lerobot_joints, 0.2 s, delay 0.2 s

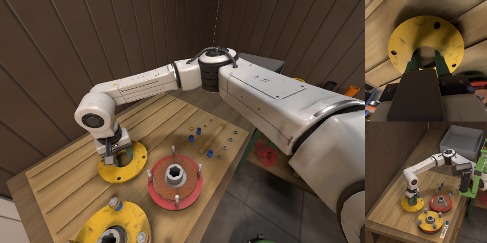R joints 40 87 -101 89 -93 79 -109, 825 59 858, 0 0 -100, -35 -94 0, 42. Torso joints 376. Base. Camera 494 131 1300, 44 -56 -70, -79 -62 0
{"j1.pos": 39.5, "j2.pos": 86.6, "j3.pos": -100.9, "j4.pos": 89.2, "j5.pos": -93.5, "j6.pos": 79.0, "j7.pos": -109.1, "grip.pos": 45, "t1.pos": 375.6, "forward.pos": 0.0, "left.pos": 0.0, "turn_left.pos": 0.0}

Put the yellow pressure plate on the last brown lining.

{"j1.pos": 44.8, "j2.pos": 92.7, "j3.pos": -94.6, "j4.pos": 98.4, "j5.pos": -88.1, "j6.pos": 84.8, "j7.pos": -106.0, "grip.pos": 57, "t1.pos": 378.9, "forward.pos": 0.1, "left.pos": 0.0, "turn_left.pos": 0.0}
